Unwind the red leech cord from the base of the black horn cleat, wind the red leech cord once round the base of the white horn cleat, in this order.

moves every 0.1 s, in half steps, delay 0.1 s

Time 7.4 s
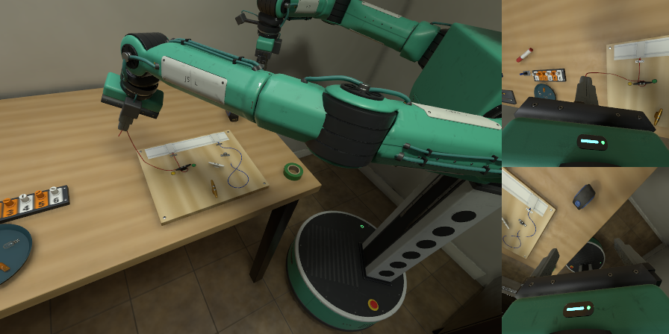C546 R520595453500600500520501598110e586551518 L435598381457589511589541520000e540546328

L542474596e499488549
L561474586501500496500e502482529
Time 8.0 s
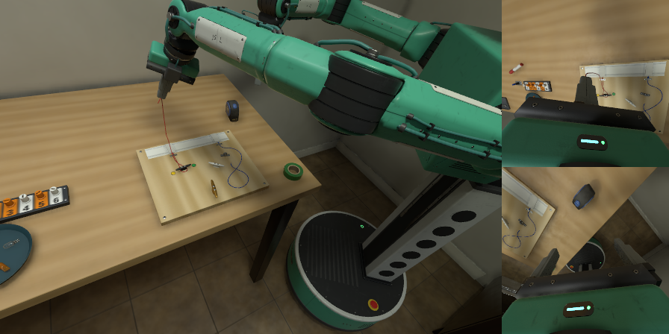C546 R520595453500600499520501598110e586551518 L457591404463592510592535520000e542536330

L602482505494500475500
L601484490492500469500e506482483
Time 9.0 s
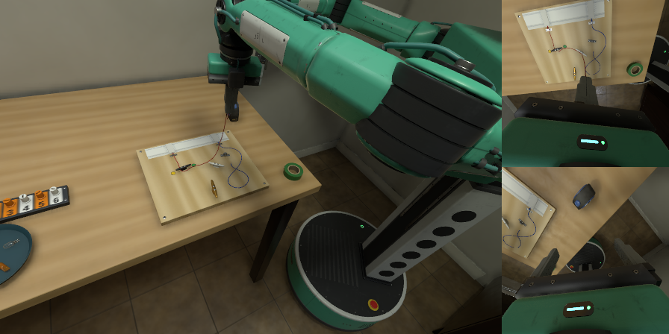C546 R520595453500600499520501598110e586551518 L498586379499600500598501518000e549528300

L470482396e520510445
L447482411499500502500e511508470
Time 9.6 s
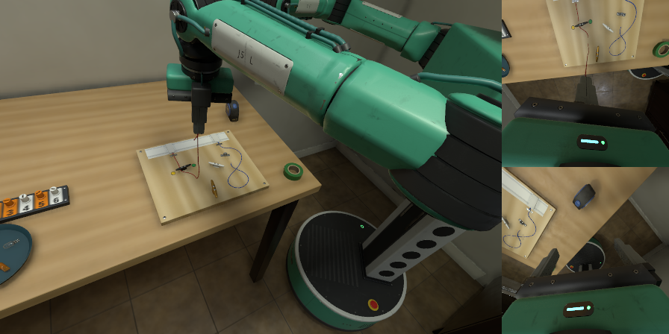C546 R520595452500600500520500598110e586551518 L477581354493600501598507518000e552530292

L404474489504500525500e481502540
L407468509504500525500e478496556
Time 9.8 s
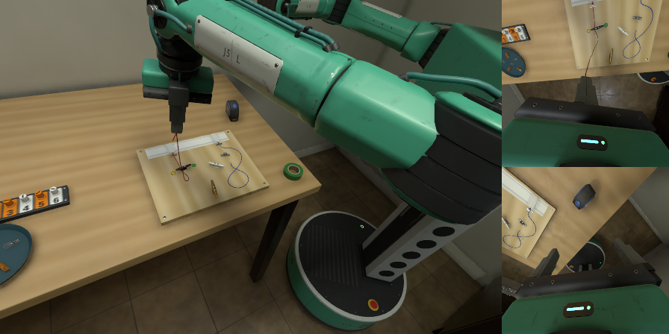C546 R520595452500600500520500598110e586551518 L466578353485599503597514518000e551530296

L413460530502500524500
L420458550501500520500
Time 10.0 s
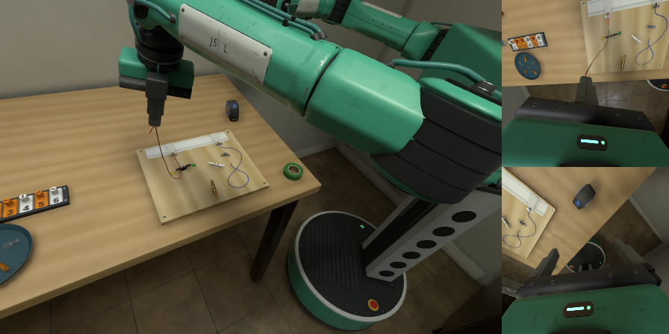C546 R520595452500600500520500598110e586551518 L457574355477597504596522518000e548530302

L431460562501500515500
L450468563501500509500
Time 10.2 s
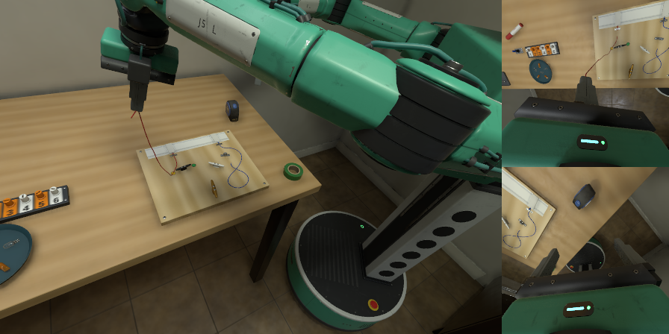C546 R520595452500600500520500598110e586551518 L449570361472596505595526519000e545530313

L469474551
L488484528501500504500
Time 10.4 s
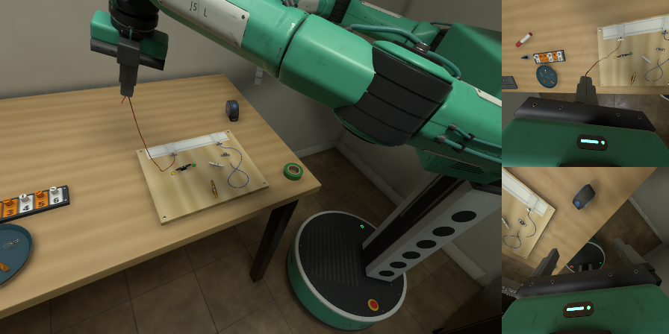C546 R520595453500600500520501598110e586551518 L445568367471596505594527519000e544530322

hold
hold
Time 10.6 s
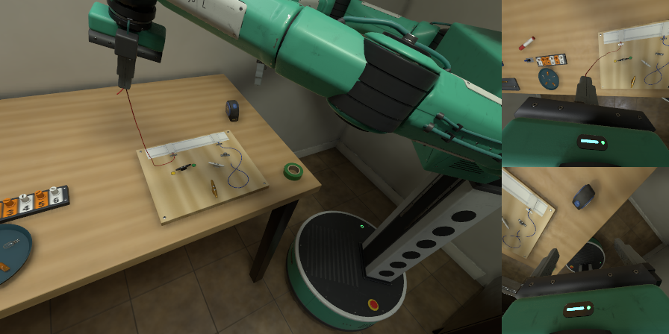C546 R520595453500600499520501598110e586551518 L444567368470595505594529519000e544530323

hold
hold
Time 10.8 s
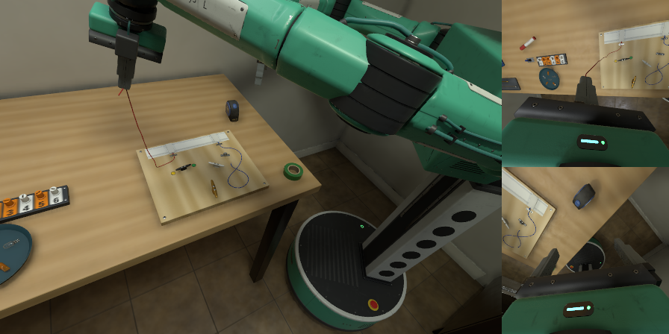C546 R520595452500600500520500598110e586551518 L444567368470595505594529519000e544530323

hold
L519480511
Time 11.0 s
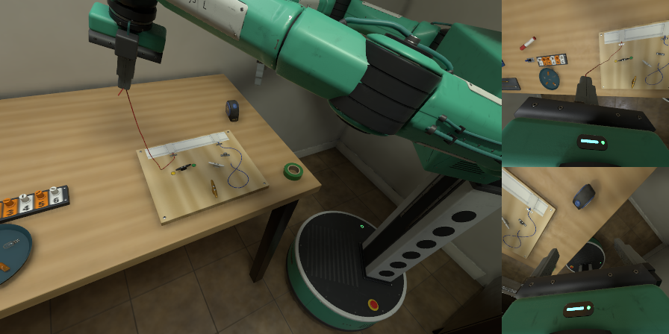C546 R520595453500600500520501598110e586551518 L444567368470595505594529519000e544530323

L537460520501500498500
L559446532499500496500e512464496
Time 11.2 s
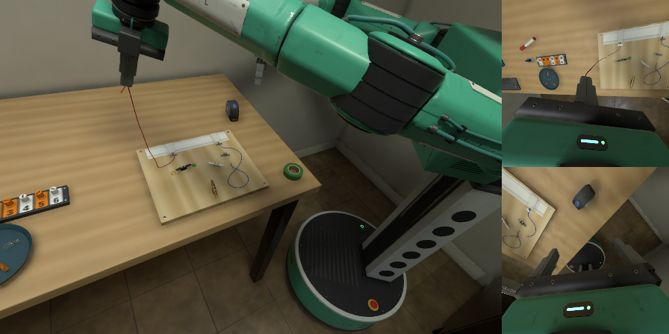C546 R520595453500600500520501598110e586551518 L448563370470595505594528519000e545527321

L574448542500500494500e513462494
L587460548500500489500e510472495
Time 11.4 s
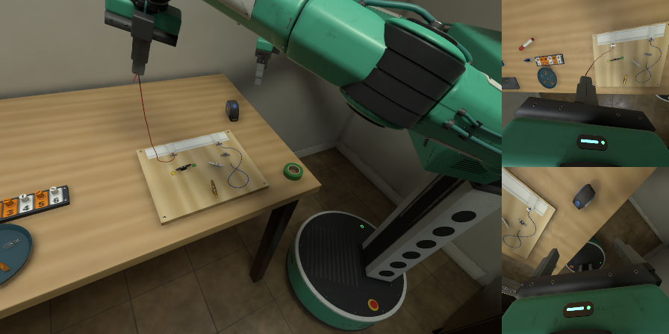C546 R520595452500600500520501598110e586551518 L455558375472596505595527519000e547522319

L589484547497500484500e509484499
L588510534497500480500e504494495
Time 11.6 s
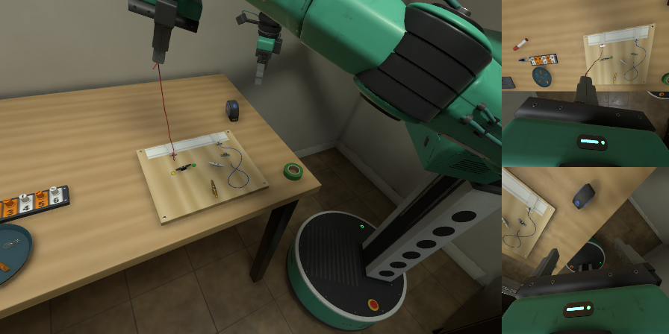C546 R520595453500600500520501598110e586551518 L465556380477597504596522518000e548520318

L584532513495500477500e502506484
L577552487495500477500e499520468
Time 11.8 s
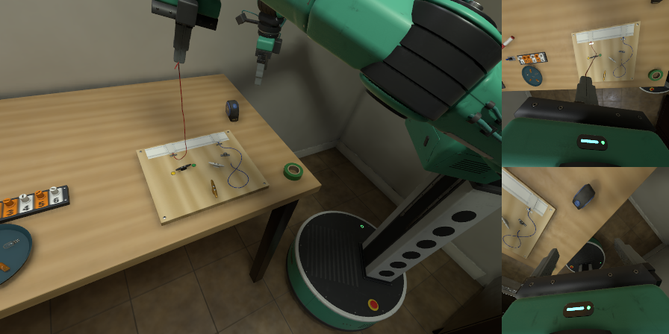C546 R520595453500600499520501598110e586551518 L474559381484599502597515518000e548520315

L571566468497500478500e499530455
L570574464499496480500e503534446
